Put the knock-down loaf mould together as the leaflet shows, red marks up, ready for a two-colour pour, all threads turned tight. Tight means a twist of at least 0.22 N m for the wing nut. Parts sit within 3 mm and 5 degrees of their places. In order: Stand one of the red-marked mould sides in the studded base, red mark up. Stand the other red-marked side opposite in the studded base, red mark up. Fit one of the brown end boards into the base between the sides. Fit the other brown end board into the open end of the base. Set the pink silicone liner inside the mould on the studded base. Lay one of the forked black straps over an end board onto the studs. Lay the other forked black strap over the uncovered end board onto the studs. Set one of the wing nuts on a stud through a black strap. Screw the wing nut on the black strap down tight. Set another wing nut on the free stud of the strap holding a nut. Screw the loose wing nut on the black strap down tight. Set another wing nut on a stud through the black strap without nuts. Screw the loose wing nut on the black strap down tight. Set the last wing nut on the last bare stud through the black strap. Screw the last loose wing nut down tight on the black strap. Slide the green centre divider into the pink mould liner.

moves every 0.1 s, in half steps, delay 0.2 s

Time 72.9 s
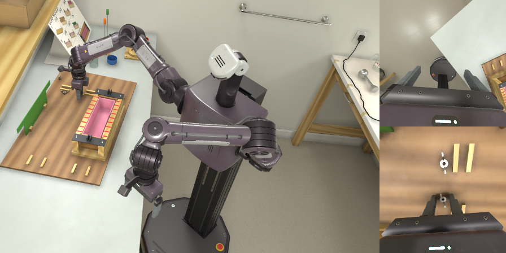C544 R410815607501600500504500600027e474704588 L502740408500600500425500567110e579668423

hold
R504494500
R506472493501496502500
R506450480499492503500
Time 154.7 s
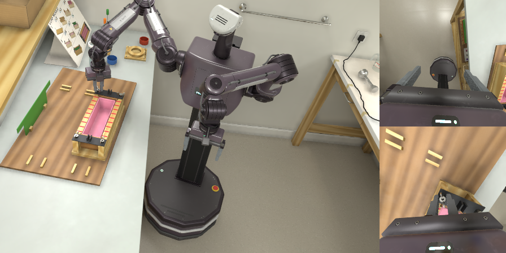C544 R436790595501600500592499539016e480694649 L551740466500600500404500528110e613668513

hold
R505498502500520500500
R505498502500552500500
R503500503500570500500
R503500503500574500500
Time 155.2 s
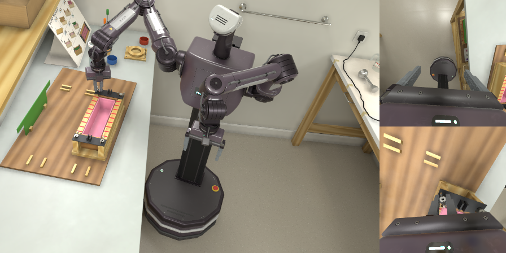C544 R436790595500600500598500521015e480695649 L551740466500600500404500528110e613668513

R503500501500570500500
R503500501500562500500
R503500501500558500500
R503500501500556500500e497498499
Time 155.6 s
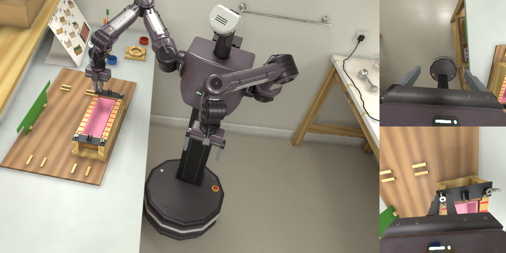C544 R436790595500600500596500474015e480697650 L551740466500600500404500528110e613668513

R503498501500556500500e497490493
R503498501500556500500
R503498501500556500500
R503498501500556500500
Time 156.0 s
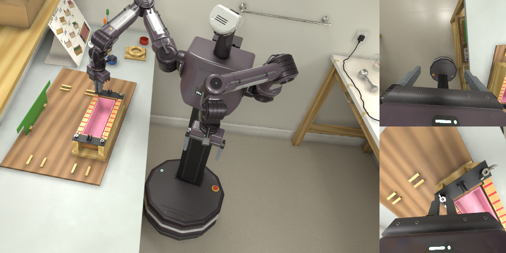C544 R436790595500600500576500435014e480696650 L551740466500600500404500528110e613668513

R503498501500558500500
R503498501498558501500
R503498501498558501500
R503498501501558502500e499486492
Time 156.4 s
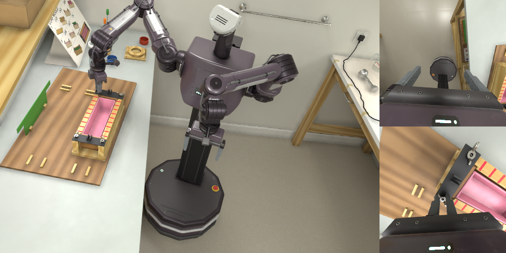C544 R436790595501600500542500409015e480698650 L551740466500600500404500528110e613668513

R503498503500548500500
R503498503500534500500
R503498501500492500500
hold
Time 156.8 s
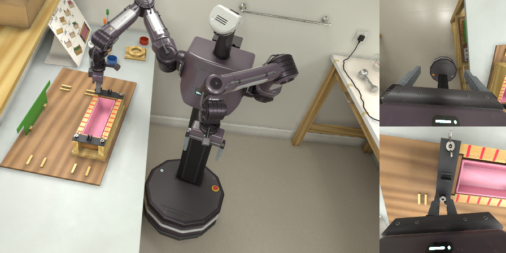C544 R436790595500600499507499400015e480697650 L551740466500600500404500528110e613668513

hold
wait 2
R503498501501498502512
hold
R503498501500500500500
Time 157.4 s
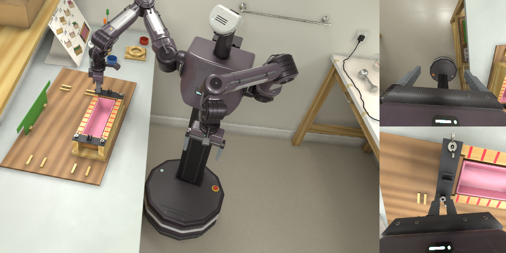C544 R436790595500600500513500401014e480696650 L551740466500600500404500528110e613668513

hold
hold
hold
R503492501
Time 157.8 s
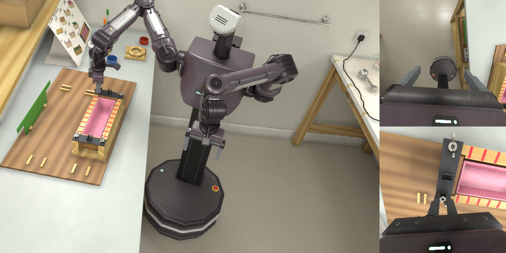C544 R436790595500600500514500401024e480696650 L551740466500600500404500528110e613668513

R503470501
R496450500500496500500
R478446490500486500500e492476482
R456458476500474500500e471464460
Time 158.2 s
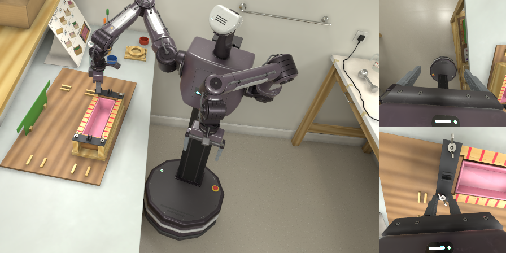C544 R436786595500600500514500401026e482695650 L551740466500600500404500528110e613668513

R430482461500458500500e442472443
R408502451500446500500
R400510448500442500500
R400510448499442503500
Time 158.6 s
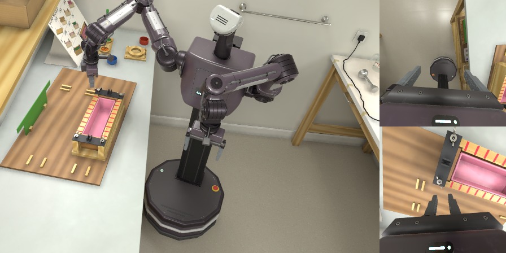C544 R426779589500600500534500406026e475689642 L552740466500600500404500528110e613668513

R402506447499442503500
R407504449501444502500
R422506458501452502500
R432506465499458503500
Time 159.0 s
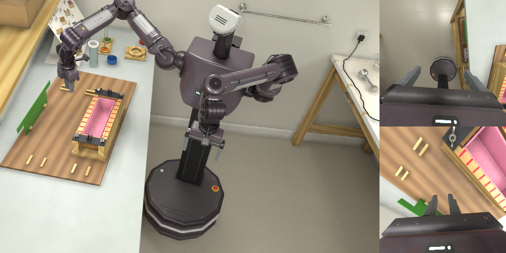C544 R403781577500600500571500430026e458692625 L551740466500600500404500528110e613668513

R436504469499462503500e467518425
R444504473499466503500e474512422
R451504474499468503500
R452504476501470502500
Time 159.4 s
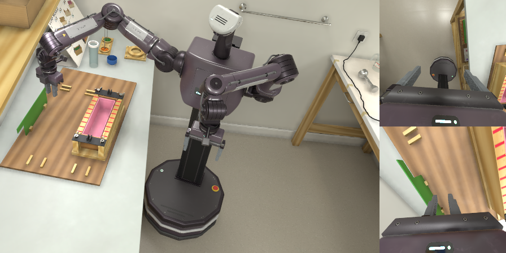C544 R387783568500600500591500458026e448696609 L551740466500600500404500528110e614668513

R452504476501472502500
R456508476500474500500
R471508484500480500500
R491508495
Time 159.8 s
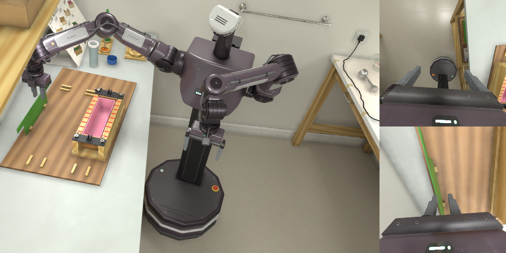C544 R375784562500600500598500480026e445699591 L551740466500600500404500528110e614668513

R503504503499498503500
hold
R504498505
hold
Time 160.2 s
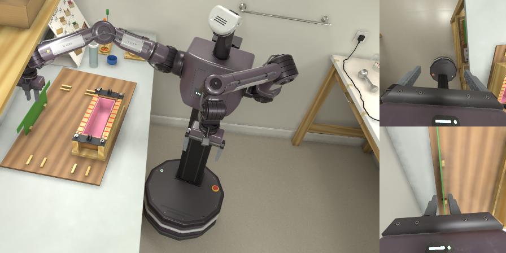C544 R370786560500600500599500489026e444701585 L551740466500600500404500528110e614668513

hold
R504510505
R505522506
R505534506498502501500
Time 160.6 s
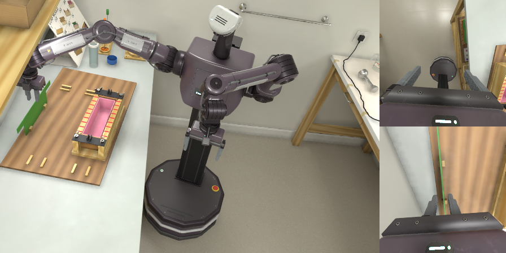C544 R370787560500600500599500489026e444701585 L551740466500600500404500528110e613668513

R504538505
R505536502
R505530502
R505516502
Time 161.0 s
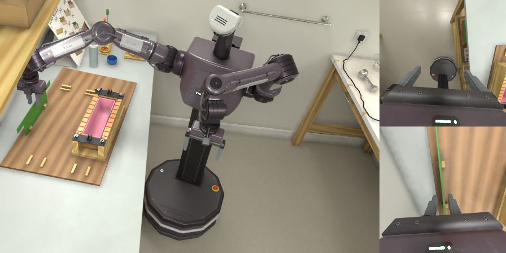C544 R370794560499600499599500488026e443704587 L551740466500600500404500528110e614668513

hold
hold
hold
hold
